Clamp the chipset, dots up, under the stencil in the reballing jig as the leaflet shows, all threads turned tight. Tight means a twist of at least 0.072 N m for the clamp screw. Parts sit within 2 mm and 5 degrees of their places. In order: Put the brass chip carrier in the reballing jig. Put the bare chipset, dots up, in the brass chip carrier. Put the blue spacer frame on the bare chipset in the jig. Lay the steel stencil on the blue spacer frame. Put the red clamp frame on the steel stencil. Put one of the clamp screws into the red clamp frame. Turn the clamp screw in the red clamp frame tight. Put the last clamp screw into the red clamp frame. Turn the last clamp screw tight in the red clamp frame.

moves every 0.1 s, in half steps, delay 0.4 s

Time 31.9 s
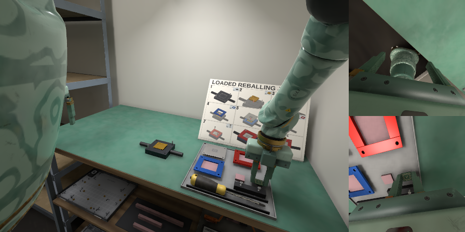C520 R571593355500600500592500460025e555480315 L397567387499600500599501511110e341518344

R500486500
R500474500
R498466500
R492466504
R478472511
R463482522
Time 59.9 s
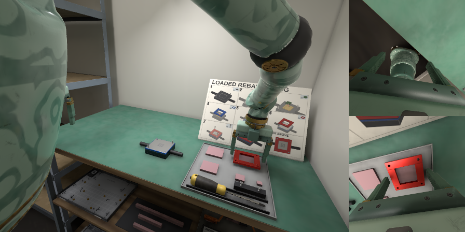C520 R574591384500600500592500460098e545498330 L397567387499600500599501511110e341518344

hold
hold
hold
R500500500500500500483
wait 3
R498494500
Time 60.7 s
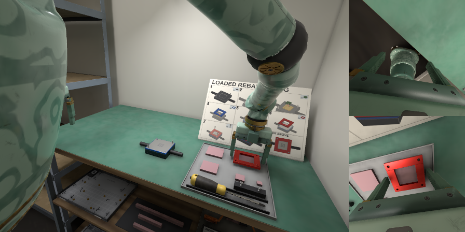C520 R574592384500600500592500460098e544499330 L397567387499600500599501511110e341518344

R498486500
R500474500
R500464498
R492462500
R476470503
R454482508
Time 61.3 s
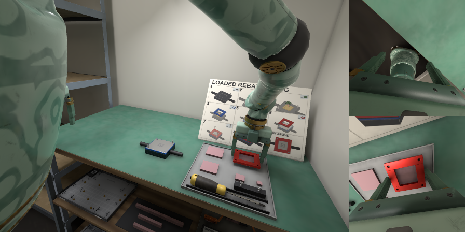C520 R573591384500600500592500460089e545498330 L397567387499600500599501511110e341518344

R436490511
R420496513
R407498516
R399498518e497498512
R397498518e491508520
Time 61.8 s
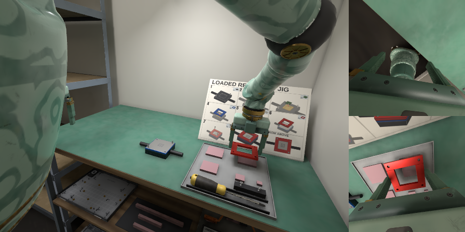C520 R570584385500600500592500460089e549491326 L397567387499600500599501511110e341518344

R399498518
R397498518
R399498518
R399498518
R397498518
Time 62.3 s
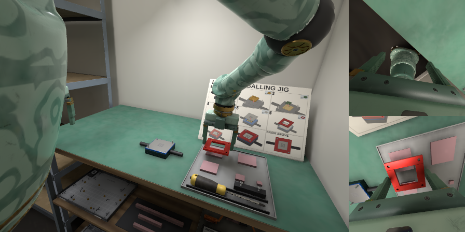C520 R543583390500600500592500460089e548491328 L397567387499600500599501511110e341518344

R399498518
R403498518
R415498516
R430500511
R446504508
